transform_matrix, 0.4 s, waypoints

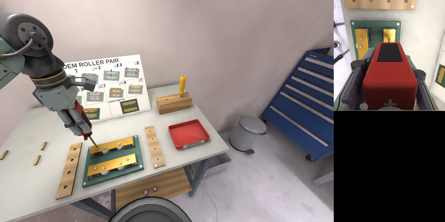R 574 149 188, 1 0 -100, 100 1 1, 42. Base. Head -18 43. Camera 234 -26 486, 70 -23 -68, -31 -95 0
matrix: -0.009 1.000 0.012 0.574 1.000 0.009 -0.003 0.149 -0.003 0.012 -1.000 0.188; gripper: 0.042
base: 0.000 0.000 0.000
head: -0.313 0.742

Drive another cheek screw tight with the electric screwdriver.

matrix: -0.002 1.000 0.008 0.574 1.000 0.002 -0.001 0.149 -0.001 0.008 -1.000 0.181; gripper: 0.030
